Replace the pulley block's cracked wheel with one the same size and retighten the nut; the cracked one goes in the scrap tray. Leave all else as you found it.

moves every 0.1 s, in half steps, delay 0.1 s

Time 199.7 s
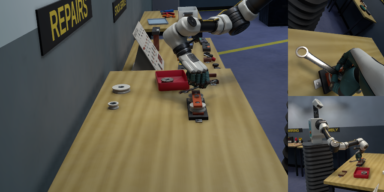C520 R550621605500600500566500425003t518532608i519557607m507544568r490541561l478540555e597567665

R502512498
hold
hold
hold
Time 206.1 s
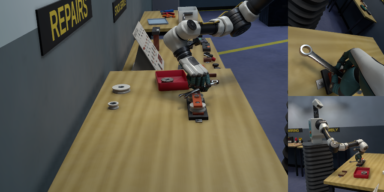C520 R550624606500600500566500425008t518530606i518562608m506545563r490543556l478542551e598568664

R502500500t500497500i499505500m500499506l501497503
R502502500m500500506r500498507l500499504
R502504498m500500506r500500504l500499503
R502502498m500500506r500500503
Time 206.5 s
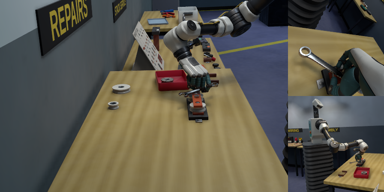C520 R550624606500600500566500425015t518526607i517567608m506544570r490541562l478540555e598569664

Rr500500502l500500502
Rr500500502l500500502
Rr500500502
Rr500500502l501500502
hold
Rt500505500i501495500r500499501l501500502
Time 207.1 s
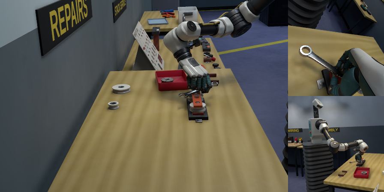C520 R550625606500600500566500425014t518526607i517567608m506544574r490541565l479539558e598569664

R502498500502498502500
Ri500495500l500500501
R502498498i500495500
R502498498t500502500i500495500
